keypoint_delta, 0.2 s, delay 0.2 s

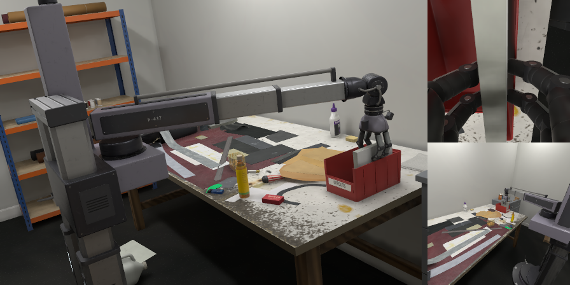R 485 529 1397, -2 100 3, 51 3 -86, 13, tips 19 -16 147, 18 14 145, -18 13 145, -18 -16 146. Camera 667, -4 28 96, 99 14 0

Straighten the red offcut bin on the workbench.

R500501500498500504502500496t500498500i500502500m500502500r500498500
